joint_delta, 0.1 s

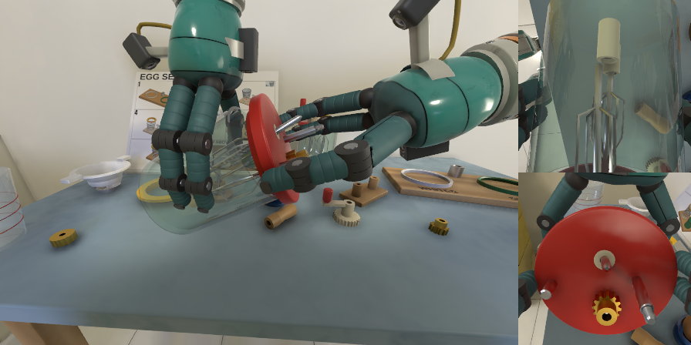R joints 87 89 -90 142 135 6 20, 373 -55 151, 28 89 -35, 96 -25 13, 105, tips 0 -61 146, 12 61 147, -12 61 147. L joints 116 43 -83 112 -82 83 75, 397 16 118, 1 4 -100, 95 -31 0, 98, tips 0 61 145, 12 -55 147, -12 -55 147. Torso joints 426. Base. Head -6 22. Camera 195 -10 197, 92 -10 -38, -11 -99 0

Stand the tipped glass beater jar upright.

R696484314509536539504485t500519501i500485501m500485502 L485528511512503480488485t500467499i500527499m500527499
